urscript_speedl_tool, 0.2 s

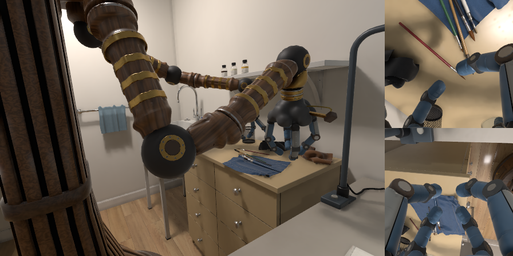R 309 210 614, 11 97 23, -96 5 28, 40, tips 0 -30 179, 30 0 179, 0 30 178, -30 0 179. L 278 268 1030, 0 100 0, -73 0 -69, 30, tips 0 28 163, 145 0 158, 0 -22 163, -146 0 157. Base. Camera 494, -1 18 98, 100 7 0

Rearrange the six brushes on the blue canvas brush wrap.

speedl(in_tool([0.000, 0.000, 0.000, 0.00, 0.00, 0.00]), a=5) # right
rq_move(203) # right
set_thumb([0.000, 0.000, 0.000]) # right
set_index([0.000, 0.000, 0.000]) # right
set_middle([0.000, 0.000, 0.000]) # right
set_ring([0.000, 0.000, 0.000]) # right
speedl(in_tool([0.012, -0.011, 0.014, 0.00, 0.00, 0.00]), a=5) # left
rq_move(225) # left
set_thumb([0.000, -0.015, 0.002]) # left
set_index([0.000, 0.000, 0.000]) # left
set_middle([0.000, 0.007, 0.001]) # left
set_ring([0.000, 0.000, 0.000]) # left
set_base([0.000, 0.000, 0.00])
